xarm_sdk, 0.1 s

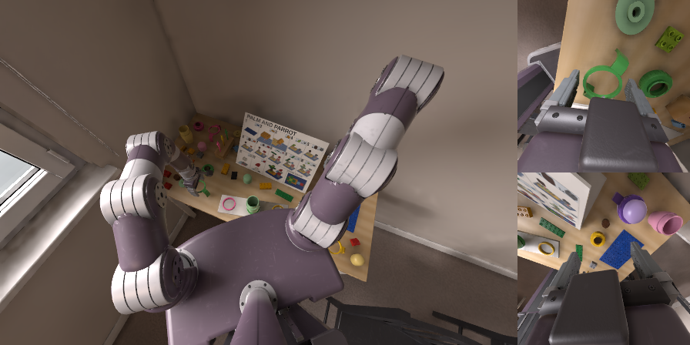R 282 -471 243, 0 0 -100, 0 -100 0, 94. L 466 147 53, -1 0 -100, 90 -44 -1, 85. Base. Camera 4 -22 936, 44 -15 -89, -32 -95 0
right.set_servo_cartesian([281.8, -471.0, 242.9, -179.9, 0.1, 0.0])
right.set_gripper_position(850)
left.set_servo_cartesian([465.8, 146.8, 52.7, -179.5, 0.1, 63.6])
left.set_gripper_position(772)
base.move(0.0, 0.0, 0.0)

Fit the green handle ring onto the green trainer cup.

right.set_servo_cartesian([281.4, -471.0, 243.0, -179.9, 0.1, 0.0])
left.set_servo_cartesian([465.4, 146.9, 52.9, -179.5, -0.1, 63.6])
base.move(0.0, 0.2, 0.0)
